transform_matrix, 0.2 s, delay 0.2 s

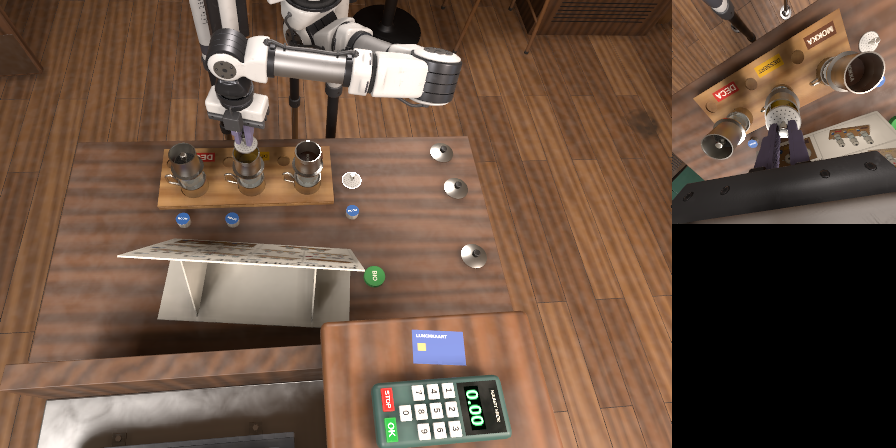R 408 -252 208, 1 0 -100, 65 76 1, 13. Base. Camera 980 -415 973, -35 28 -89, 49 87 7
matrix: -0.763 0.646 0.011 0.408 0.646 0.763 0.001 -0.252 -0.008 0.008 -1.000 0.208; gripper: 0.013
base: 0.000 0.000 0.000

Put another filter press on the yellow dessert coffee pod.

matrix: -0.764 0.646 0.007 0.406 0.646 0.764 -0.003 -0.254 -0.007 0.002 -1.000 0.200; gripper: 0.009
